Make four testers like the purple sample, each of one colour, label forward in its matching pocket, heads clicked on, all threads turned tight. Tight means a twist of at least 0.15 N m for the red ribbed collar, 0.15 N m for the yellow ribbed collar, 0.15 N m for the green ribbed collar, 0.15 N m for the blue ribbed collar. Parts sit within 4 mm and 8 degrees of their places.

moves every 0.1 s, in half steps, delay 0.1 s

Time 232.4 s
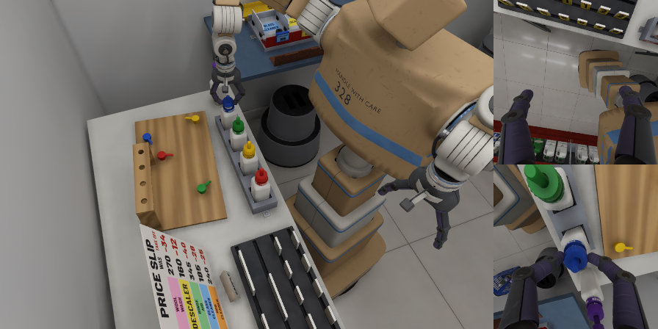C555 R480718462500600500400500510030t500476646i500523646e485627511 L582667330500600500443500582126t500575646i500426647e635597313

R503498499500610500500t500515495i500477492
R503496499500614500500
R502498501500614500500
R502498501500616500500e499498497
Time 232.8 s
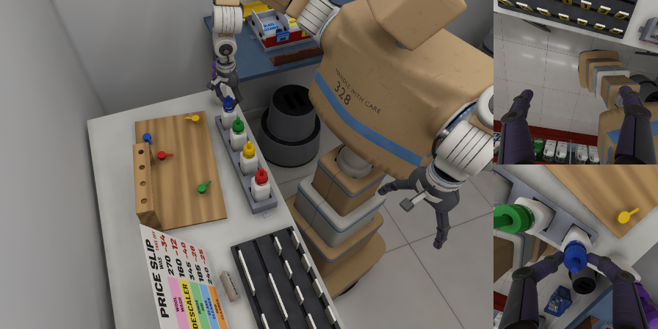C555 R480718462500600500437500578029t500477646i500523646e485628511 L582667330500600500443500582126t500575646i500426647e635597313

R504498502500614500500
R504498500500618500500
R503498499500614500500
R502498501500612500500e500496496
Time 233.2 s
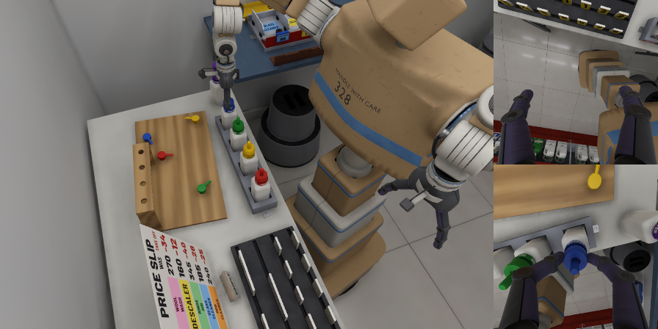C555 R480718462500600500518500598029t500477646i500523646e484628511 L582667330500600500443500582126t500575646i500426647e635597313

R502498501500614500500
R503498499500614500500
R503498499500616500500
R502498501500614500500e499498493
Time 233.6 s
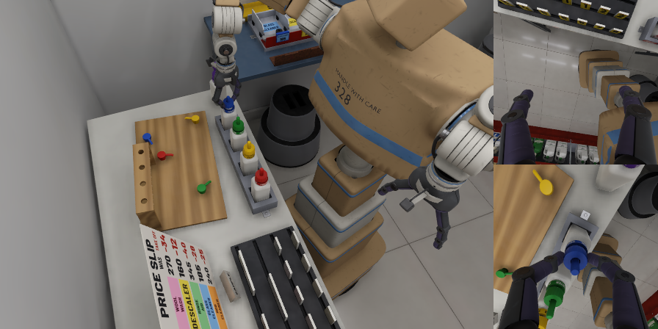C555 R480718462500600500585500552029t500477646i500523646e484629511 L582667330500600500443500582126t500575646i500426647e635597313

R502498501500614500500
R502498501500616500500
R502498501500616500500
R503498499500616500500e498498495
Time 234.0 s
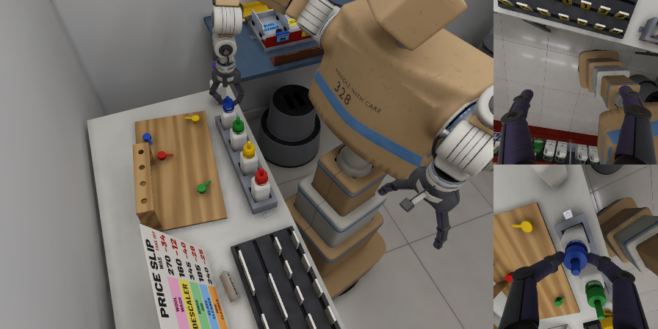C555 R480718462500600500595500470029t500477646i500523646e484629511 L582667330500600500443500582126t500575646i500426647e635597313

R502498501500614500500
R502498501500614500500
R504498502500614500500
R504498502500616500500e500498496
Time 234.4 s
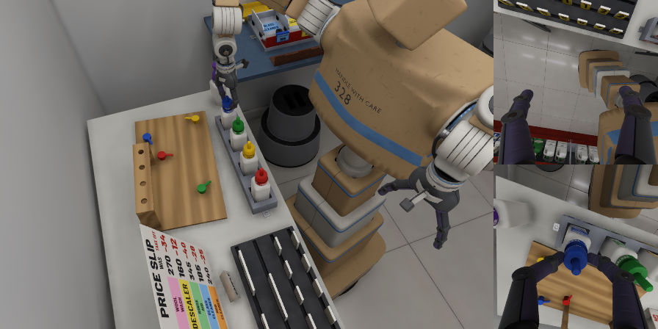C555 R480718462500600500541500409029t500477646i500523646e484630511 L582667330500600500443500582126t500575646i500426647e635597313

R503498499500616500500
R503498499500614500500
R502498501500614500500
R502498501500616500500e500498500
